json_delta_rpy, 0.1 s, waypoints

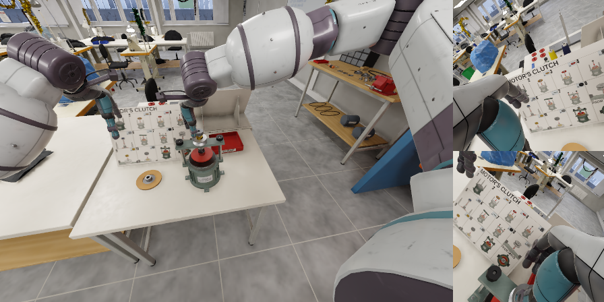R 718 -156 286, 0 1 -100, 99 -10 0, 41, tips 25 28 153, 34 90 155, 8 90 155. L 820 96 325, 0 0 -100, -100 0 0, 119, tips 22 14 152, 34 -129 154, 9 -130 154. Camera 212 -37 631, 65 -35 -68, -47 -88 0

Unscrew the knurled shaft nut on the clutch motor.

{"right": {"position": {"x": -18.8, "y": -17.7, "z": -0.9}, "rotation": {"roll": 0.3, "pitch": 0.1, "yaw": -0.4}, "grip": 0.39, "thumb": {"thumb_x": -3.0, "thumb_y": -5.2, "thumb_z": 0.5}, "index": {"index_x": 0.2, "index_y": -0.3, "index_z": 0.0}, "middle": {"middle_x": 0.0, "middle_y": 0.2, "middle_z": 0.1}}, "left": {"position": {"x": 0.2, "y": -2.6, "z": 0.4}, "rotation": {"roll": 0.1, "pitch": 0.0, "yaw": -0.1}, "thumb": {"thumb_x": 0.0, "thumb_y": -0.1, "thumb_z": 0.0}, "index": {"index_x": -0.8, "index_y": -0.2, "index_z": -0.1}, "middle": {"middle_x": -0.5, "middle_y": 0.0, "middle_z": 0.0}}}
